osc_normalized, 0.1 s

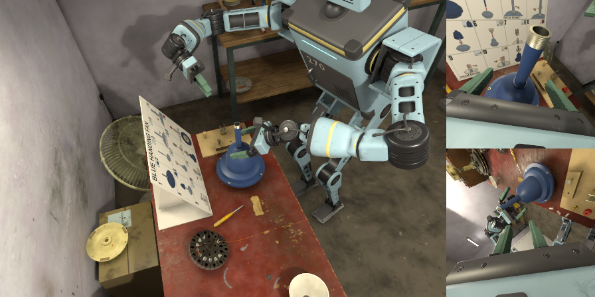R 556 -139 1038, -12 84 -53, -18 -55 -82, 36. L 558 53 927, 52 -69 -51, -80 -60 0, 110. Camera 958 695 1733, -31 -60 -74, -83 54 -9

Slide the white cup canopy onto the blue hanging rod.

[0.000, 0.000, 0.000, 0.000, 0.000, 0.000, 0.35, -0.022, 0.078, 0.030, 0.000, 0.001, 0.027, -1.00]
